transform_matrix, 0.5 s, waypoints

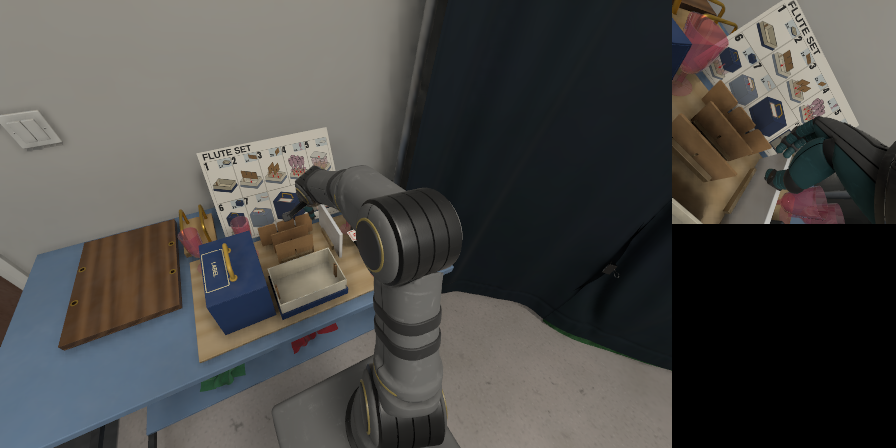R 556 -50 990, 5 -18 -98, 100 -1 5, 26, tips 13 22 104, 18 58 105, 3 62 105. Base. Camera 13 124 1512, 64 -30 -71, -42 -91 0
matrix: 0.019 0.999 0.050 0.556 0.984 -0.009 -0.180 -0.050 -0.180 0.053 -0.982 0.990; gripper: 0.026; thumb: 0.013 0.022 0.104; index: 0.018 0.058 0.105; middle: 0.003 0.062 0.105
base: 0.000 0.000 0.000

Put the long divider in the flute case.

matrix: 0.032 0.996 0.084 0.642 0.966 -0.009 -0.260 0.011 -0.258 0.089 -0.962 0.937; gripper: 0.034; thumb: 0.013 0.016 0.105; index: 0.018 0.062 0.106; middle: 0.003 0.063 0.105
